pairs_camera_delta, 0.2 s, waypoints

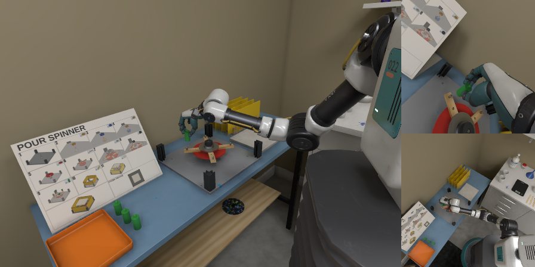R -57 -4 997, -15 81 57, -77 -46 45, 17, tips 15 32 124, 23 63 125, 6 64 125, -10 43 56, -22 41 51. Base. Camera 573, -5 -90 -44

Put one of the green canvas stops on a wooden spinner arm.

position x=+32 y=-21 z=+36 rotation rx=+0.3 ry=+5.4 rz=+2.7 grip=-15 thumb thumb_x=+0 thumb_y=+18 thumb_z=-6 index index_x=-1 index_y=-9 index_z=-3 middle middle_x=+0 middle_y=-9 middle_z=-3 ring ring_x=+0 ring_y=+0 ring_z=+0 little little_x=+0 little_y=+0 little_z=+0 | base forward=+0 left=+0 turn_left=+0.0
